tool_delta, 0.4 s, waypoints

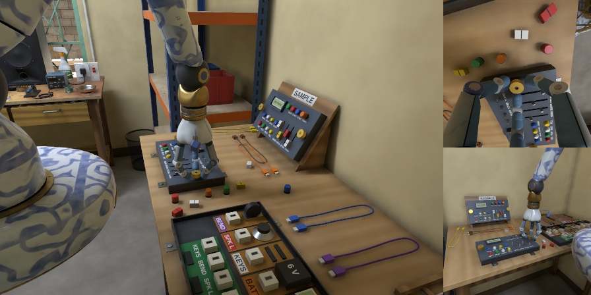R -61 376 640, 0 100 1, -91 0 40, 29, tips 0 -23 147, 20 12 146, -19 11 146. Base. Camera 426, 1 43 90, 100 -1 0

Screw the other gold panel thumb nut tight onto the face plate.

R501501500500500394498t500501500i499499500m501499500 B500500500
